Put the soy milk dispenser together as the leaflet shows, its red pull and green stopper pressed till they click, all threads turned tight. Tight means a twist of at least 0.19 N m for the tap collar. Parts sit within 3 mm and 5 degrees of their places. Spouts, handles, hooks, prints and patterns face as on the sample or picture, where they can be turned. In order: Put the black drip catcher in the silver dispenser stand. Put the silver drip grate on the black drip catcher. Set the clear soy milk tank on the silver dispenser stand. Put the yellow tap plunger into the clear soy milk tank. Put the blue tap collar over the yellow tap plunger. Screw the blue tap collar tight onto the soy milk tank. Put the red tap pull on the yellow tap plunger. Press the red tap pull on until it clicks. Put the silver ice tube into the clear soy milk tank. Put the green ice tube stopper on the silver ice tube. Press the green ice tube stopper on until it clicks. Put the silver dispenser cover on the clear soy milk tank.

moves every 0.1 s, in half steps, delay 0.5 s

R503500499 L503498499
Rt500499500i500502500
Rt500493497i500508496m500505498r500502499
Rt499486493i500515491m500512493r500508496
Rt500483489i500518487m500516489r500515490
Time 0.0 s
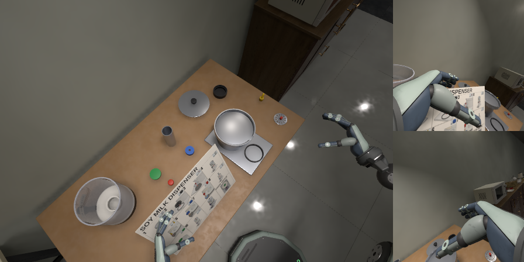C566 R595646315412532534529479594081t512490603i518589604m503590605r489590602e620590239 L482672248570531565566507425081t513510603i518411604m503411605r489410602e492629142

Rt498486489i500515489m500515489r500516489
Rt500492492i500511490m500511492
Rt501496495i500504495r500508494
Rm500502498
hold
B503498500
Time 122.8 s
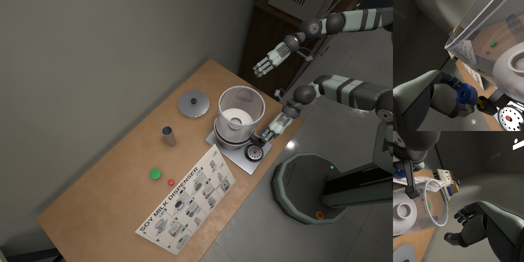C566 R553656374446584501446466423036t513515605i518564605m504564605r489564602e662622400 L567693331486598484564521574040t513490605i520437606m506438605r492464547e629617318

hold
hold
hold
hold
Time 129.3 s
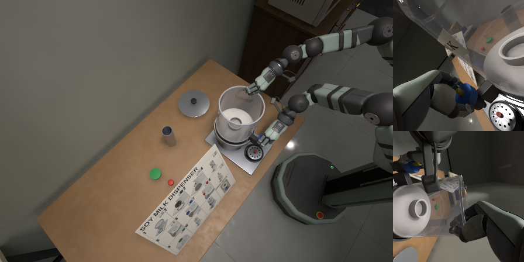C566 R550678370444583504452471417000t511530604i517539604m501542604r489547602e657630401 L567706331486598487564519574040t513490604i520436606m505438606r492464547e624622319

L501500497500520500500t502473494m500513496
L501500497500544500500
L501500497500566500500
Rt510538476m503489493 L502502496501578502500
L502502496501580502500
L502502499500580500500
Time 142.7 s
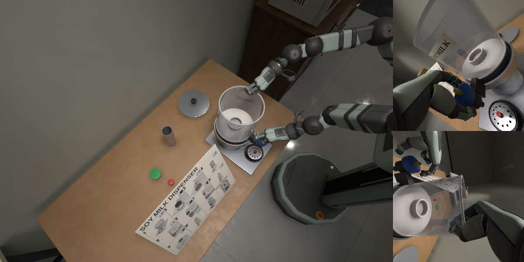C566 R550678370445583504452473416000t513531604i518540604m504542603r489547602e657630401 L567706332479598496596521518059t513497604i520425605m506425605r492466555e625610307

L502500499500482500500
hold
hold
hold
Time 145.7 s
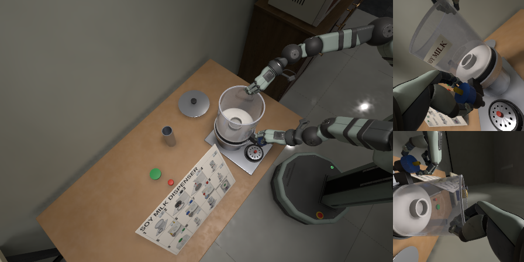C566 R550678370445583504452473416000t513531604i518539604m504542603r490547601e657630401 L567707331482598508591520463040t512487604i521434606m505435605r492466551e617606282

L502498499501524502500
L502498499501524502500r500499498
L503498501501526502500
L503498501500526500500
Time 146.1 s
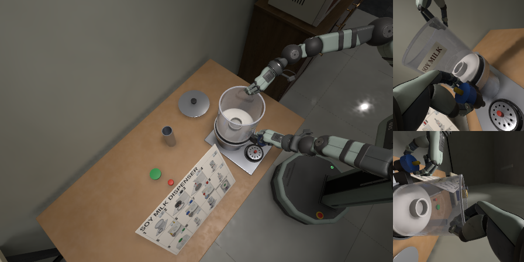C566 R550678370445583504452473416000t513531604i518539604m504542603r490547601e657630401 L567707331484598512579520442041t512488604i521434606m505435605r492466549e613608270

L503498501500526500500
L503498501501526502500
Ri498485491m501486490r500490494 L502498499501526502500
L500498500500542500500
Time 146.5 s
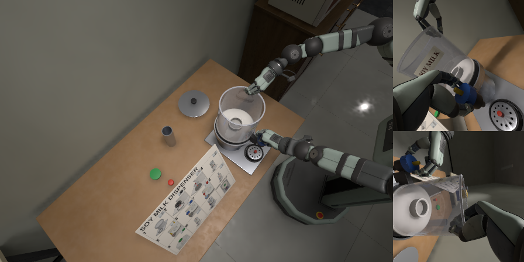C566 R550678370445583504452473416000t513531604i518539604m504542603r490547601e657630401 L567707331486598516565521427041t512488604i520434606m505435605r492464547e611611263

L500498500500562500500
L500498500500574500500
L500498500501576502500
L501498502501578502500
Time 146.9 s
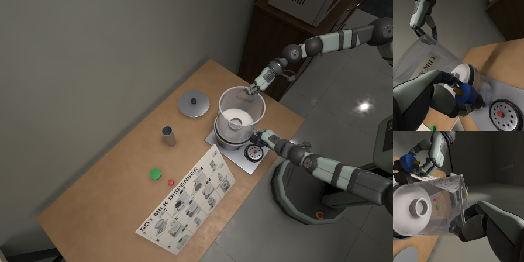C566 R550678370445583504452473416000t513531604i518539604m504542603r490547601e657630401 L567707331489598518551521417041t512488604i520434606m505435605r492464547e609614258

L502498503500578500500
L504498502500554500500
L506498501500522500500
hold
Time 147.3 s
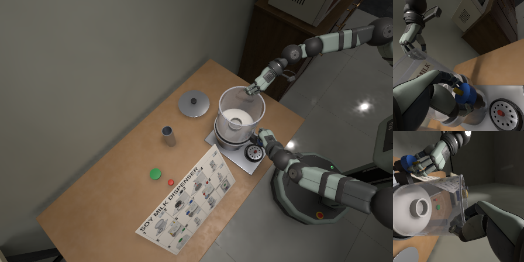C566 R550678370445583504452473416000t513531604i518540604m504542603r489547601e657630401 L566707331500598521503521402041t512488604i520434606m505435605r492464547e604621258

Lt501480497m501509498
hold
L502498499t500491499i499505499m500504499
L500500500t501500500i500499500m499500500
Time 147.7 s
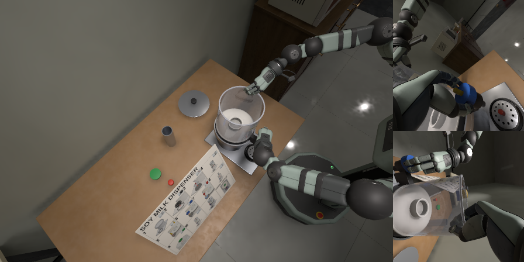C566 R550678370445583504453473416000t513531604i518540604m504542603r489547601e657629401 L566707331507598519465521409041t512489604i520434606m505436605r492464547e600628263

L502500499500498500500t500501500
L503498501500496500500i500499500m500499500
L503498501500492500500t500501500
L503500498500486500500t501502500i500498500m500499500
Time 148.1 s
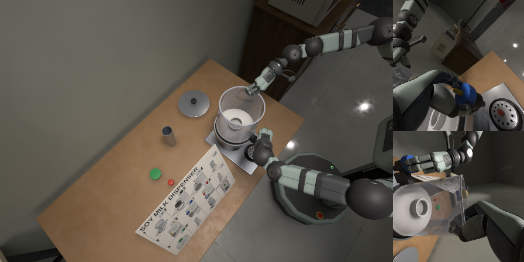C566 R550678370445583504453473416000t513531604i518540604m504542603r489547601e657630401 L566707331507598519465521408042t512489605i520434606m505435605r492464547e600628263

Ri498485492r502491495 L505500497502464499500t501505500i500495500m500494500r500501501
L505498497500438500500t501506500i500493500m500491499r500501504e523468466
L506496498500424500500r500501504
L507498500500420500500t500502500m501497500r500501505
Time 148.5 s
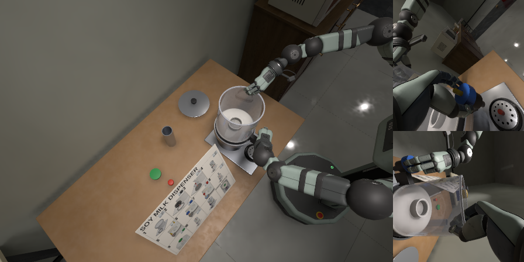C566 R550678370445583504452473416000t513531604i518540604m504542603r489547601e657630401 L566707331507598520470521407046t511491605i520432606m505433606r492464547e600627263

L506500501500420500500r500501505
L506498501498422501500
L506498501498422501500r500500503
L504498502500420500500
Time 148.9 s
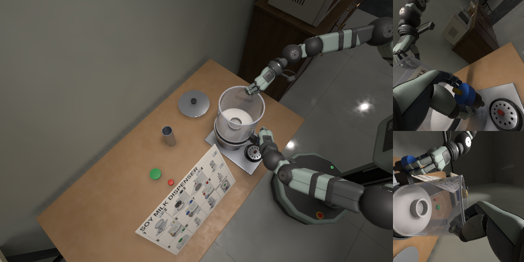C566 R550678370445583504452473416000t513531604i518540604m504542603r489547601e657630401 L566707330499598521508521403058t512496605i520426606m505425605r492465550e605621256

L505498504500422500500
L505498504500424500500
L503498505498422501500
L502498506498420501500
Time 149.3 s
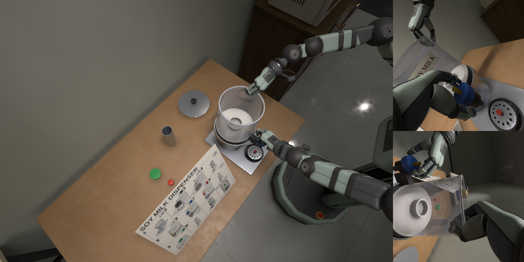C566 R550678370445583504452473416000t513531604i518540604m504542603r489547601e657630401 L567707330487598515567520429059t512497605i520425606m506425605r492466555e610613260

L500498504500420500500
L500498504500418500500
L499498503500418500500
L500500504500420500500
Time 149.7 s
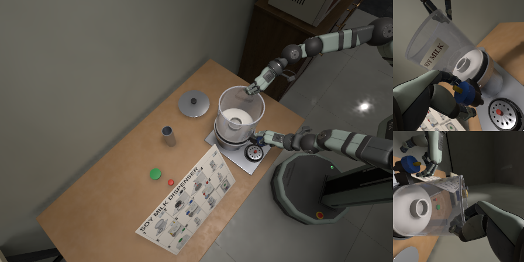C566 R550678370445583504452473416000t513531604i518540604m504542603r489547601e657630401 L567707331480598505595520477059t512497605i520425606m506425605r492466556e618606287

L499500503498420501500
L498498501498420501500
L500498500500442500500
L503498501502474499500
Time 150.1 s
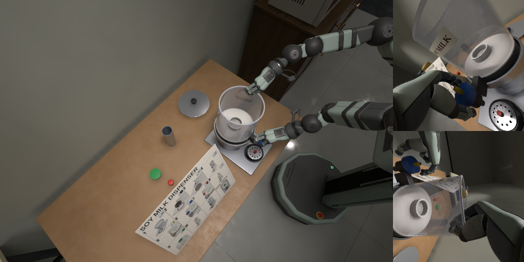C566 R550678370445583504452473416000t513531604i518540604m504542603r489547601e657630401 L567707331481598494594520529059t512497605i520425606m506425605r492466556e625611309

hold
hold
L501500497
hold
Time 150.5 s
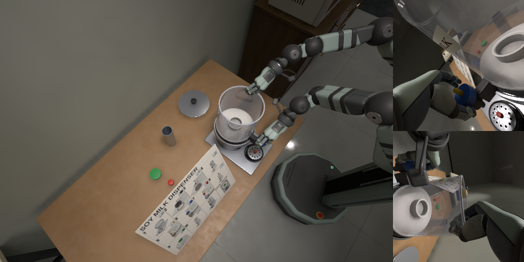C566 R550678370445583504452473416000t513531604i518540604m504542603r489547601e657630401 L567707332486598485565521573059t512497605i520425606m506425605r492466556e625623321

hold
L502498499i500499500
L500498500500502500500t500497500i500503500m500504500
Ri498484491r501492496 L497496499500504500500t500496500i500504500m500505500
L499498498500508500500t500496500m500505500
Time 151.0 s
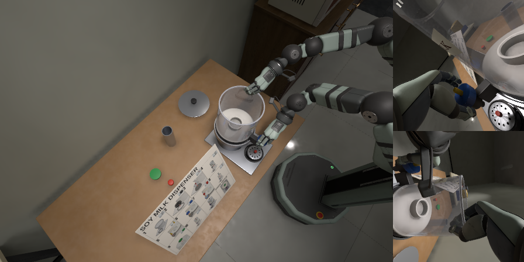C566 R550678370445583504452473416000t513531604i518540604m504542603r489547601e657630401 L567707332487598485563520575059t512497605i520425606m506425605r492466556e625624322

L502498499500510500500t500496500i500504500m500505500
L503498498500516500500t500496500i500504500m500505500
L503500498500528500500t500496500i500504500m500505500
L503500498500548500500t500501500i500505500m500506500
L506500498500566500500i500505500m500501500e491456449
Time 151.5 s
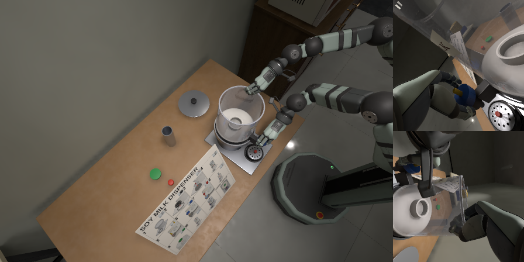C566 R550678370445583504452473416000t513531604i518540604m504542603r489547601e657630401 L566706332487598485565520573053t512494605i520428606m506429606r492466556e625623321

L506500498500576500500i500505500
L505500497500578500500i500501500m500501499
L504500495502578499500t500490499i499505499m500506498r500500499
L503500498502578499500t501480497i499510498m500511497r500500497
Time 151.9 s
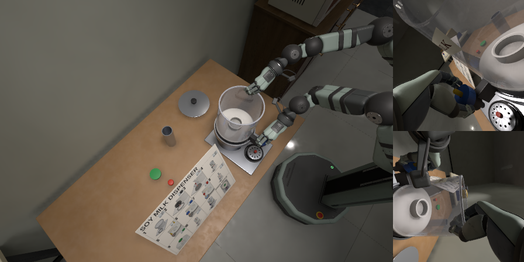C566 R550678370445583504452473416000t513531604i518540604m504542603r489547601e657630401 L566707332484598487577520560046t513491605i520432606m506433606r492466556e625618316

L503498498502576499500t502473495i499514497m499513496
L503498498500572500500t501475495
L502498499501556502500t501474495i499516497m500514496r500500498
L502498499501536502500r500500498
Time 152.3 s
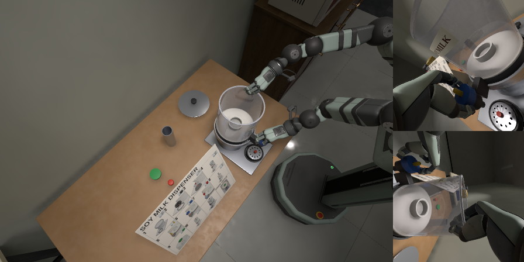C566 R550678370445583504452473417000t513531604i518540604m504542603r489548601e657630401 L567707332480598499598520502044t513491605i520435606m505436605r492466555e622608301

L503498501500528500500r500500498
L503498501500526500500i498515497r500500498
L502496499500526500500
L502496499500526500500r500500498
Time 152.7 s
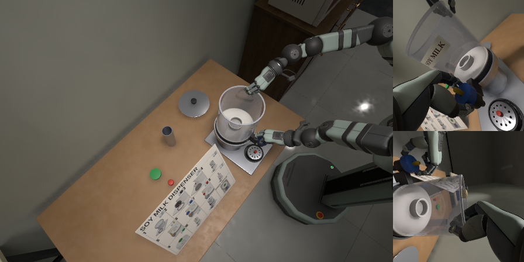C566 R550678370445583504452473416000t513531604i518540604m504542603r489548601e657630401 L567707331482598508588520458040t513489604i520435605m505437605r492466553e615607278

L502498499501526502500
L503498501501526502500
L503496501500526500500t503474494r500499499
L503496501500526500500
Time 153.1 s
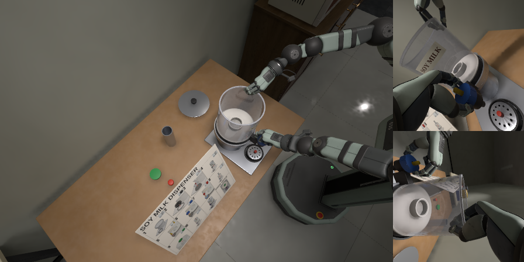C566 R550678370445583504452473416000t513531604i518540604m504542603r489548601e657630401 L567707331484598512577520440040t512489605i521436605m506437605r492466550e612609269

L502498499501526502500
L502498499501526502500
L503498501500542500500r500499499
L501498502500564500500
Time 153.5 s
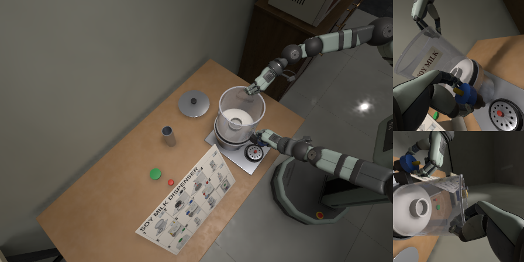C566 R550678370445583504452473416000t513531604i518540604m504542603r489548601e657630401 L567707331487598515564520426040t512489605i521436605m506437605r492466549e610612262

Rt508536478i498485492m501485489r501492496 L499498498500574500500
L499498498500578500500
L501498502500578500500
L501498502500576500500
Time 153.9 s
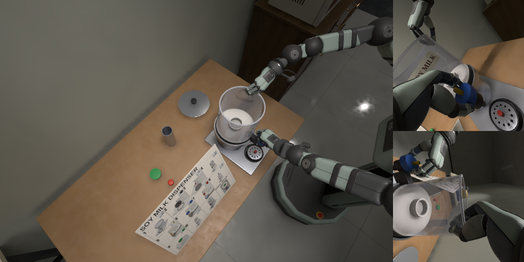C566 R550678370445583504452473416000t513531604i518540604m504542603r489548601e657630401 L567707331492598518542519411040t514489604i521436606m506437605r492465548e608615258

L503498501500552500500
hold
hold
L503498498t500478496i498513498m499511497
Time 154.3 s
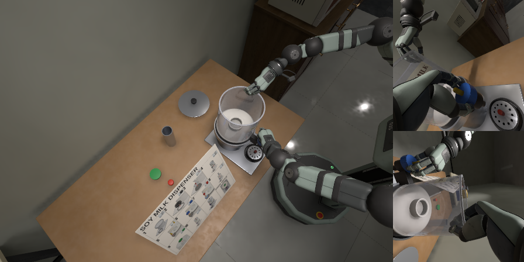C566 R550678370445583504452473416000t513531604i518540604m504542603r489548601e657629401 L566707331503598519487519403040t514489604i521436606m506438605r492464547e602623261

L501500497t500491499i499505499m500505499
L499500498500498500500t500501500i501500500m501500500
L500498500500494500500i501500500m501500500
L502498499502488499500t500501500i500500499m500500499
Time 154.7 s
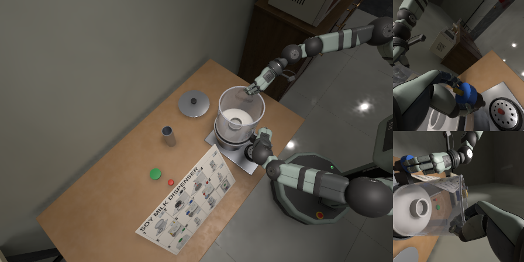C566 R550678370445583504452473416000t513531604i518540604m504542603r489548601e657629401 L566707331507598518465519408040t514489604i521436606m506437605r492464547e599628264

L503498498503480501500t500501500i499500500
L502498496503456501500t500502500i499498500m500499500
L504498495502432499500t500505500i499494500m500494500r500501502e525468465
L505498497499422498500t500507500i499491500m499489500r500501504
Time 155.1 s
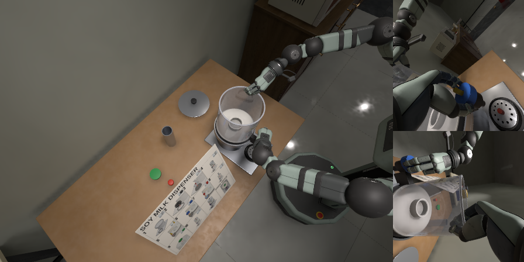C566 R550678370445583504452473416000t513531604i518540604m504542603r489548601e657629401 L566707331507598518466520408043t514490604i521434606m506436606r492464547e599628264

L506498498500420500500t499504500m499489499r500501504
L506498501500422500500i500497500m499495500r500501505
L506500501498422501500t499499500m500501500r500501504
L505498504498420501500i500501500m500502500r500501504
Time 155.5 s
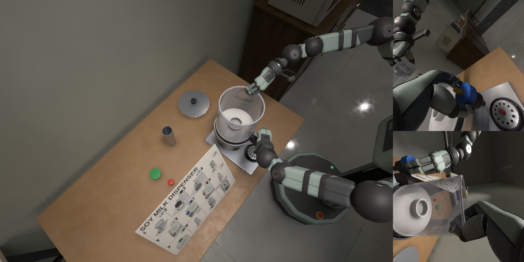C566 R550678370445583504452473416000t513531604i518540604m504542603r489548601e657630401 L566707331502598521490521403047t514492605i521432606m506433605r492464547e603623258

L505498504500420500500r500500502
L504498502500422500500e524468608
L504498502500424500500
L503498505500422500500
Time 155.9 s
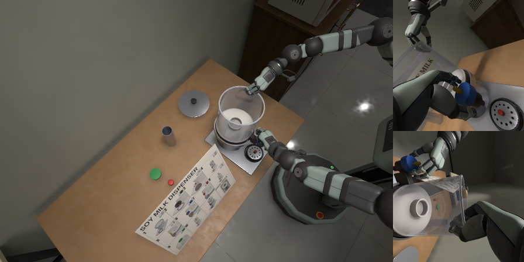C566 R550678370445583504452473416000t513531604i518540604m504542603r489548601e657630401 L566707330491598519547521414061t513497605i520424606m505423605r492466553e609614258

L502498506498420501500
Rt509536478i498484491r501493497 L502498506498420501500
L502498503500418500500
L502500503500418500500
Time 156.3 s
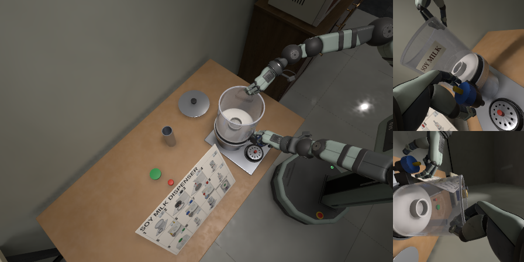C566 R550678370445583504452473416000t513531604i518540604m504542603r489548601e657630401 L566707330482598510587520455058t513496605i520425606m505425605r492466555e615607280

L500500504500420500500
L499498503500420500500
L499498503500424500500
L501500502500452500500
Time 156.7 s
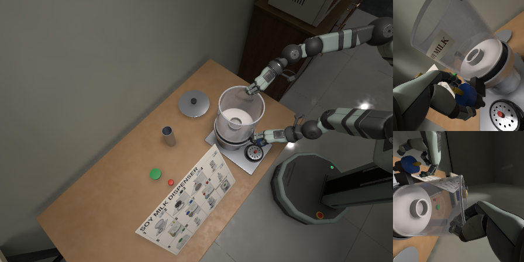C566 R550678370445583504452473417000t513531604i518540604m504542603r489548601e657630401 L566707331480598496596521518058t512496605i520425606m505425605r492466555e623610305

L503500501500482500500
hold
hold
hold
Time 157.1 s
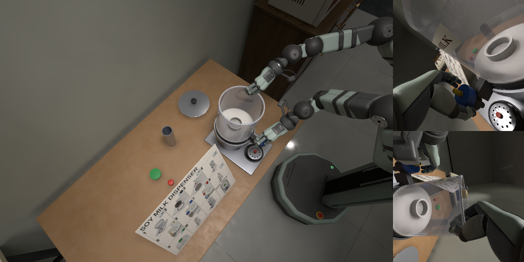C566 R550678370445583504452473417000t513531604i518540604m504542603r489548601e657630401 L566707332484598487574521564058t512496605i520425606m505425605r492466555e624622320

L505498497500504500500t500499500m500501500
L507496496500506500500t500495500i500504500m500505500
L505496497500506500500
L502498499500508500500t500495500i500504500m500505500
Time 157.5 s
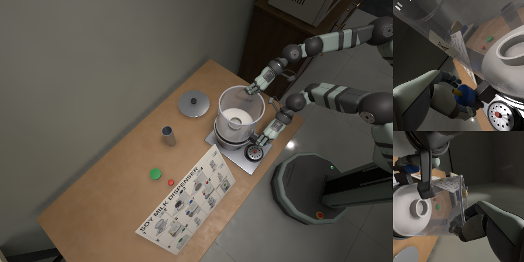C566 R550678370445583504452473417000t513531604i518540604m504542603r489548601e657629401 L567707332487598485563520575058t512496605i520425606m505425605r492466555e624625322

L502498499500516500500t500496500i500504500m500505500
L503498498500528500500t500496500i500504500m500505500
L504500495500552500500t500501500i500504500m500505500
L505500497500572500500i500505500m500502500
